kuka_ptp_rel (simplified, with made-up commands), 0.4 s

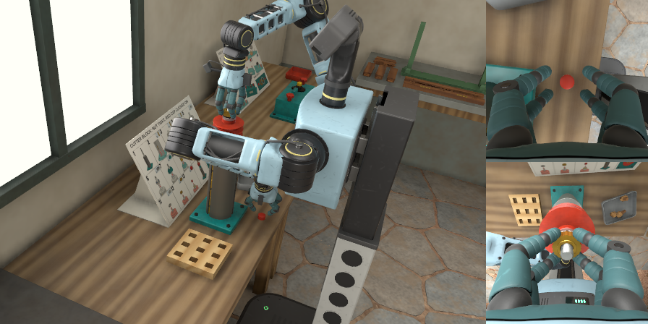R joints 148 18 -113 107 143 -78 161, 339 -16 392, 0 1 -100, -1 -100 -1, 14, tips 19 -15 130, 19 15 130, -19 15 130, -19 -15 130. L joints 90 4 -128 128 -141 46 -28, 207 -74 53, 4 -42 -91, -99 -11 0, 39, tips 19 27 131, 19 -27 131, -19 -28 131, -19 27 131. Torso joints 660. Base. Camera -80 1073 954, 26 -80 -53, -92 -37 11

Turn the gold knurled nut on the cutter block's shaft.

R: PTP_REL {A1 -0.89, A2 0.41, A3 0.96, A4 0.21, A5 -1.08, A6 -0.35, A7 -7.36}
R: GRIP(22.3)
R: SET_thumb({thumb_x 1.1, thumb_y -13.2, thumb_z 3.4})
R: SET_index({index_x -1.0, index_y 21.4, index_z 7.3})
R: SET_middle({middle_x -1.0, middle_y 22.4, middle_z 7.4})
R: SET_ring({ring_x -1.0, ring_y -21.3, ring_z 7.4})
L: PTP_REL {A1 -0.07, A2 0.01, A3 -0.05, A4 -0.04, A5 -0.09, A6 -0.01, A7 0.01}
L: GRIP(38.9)
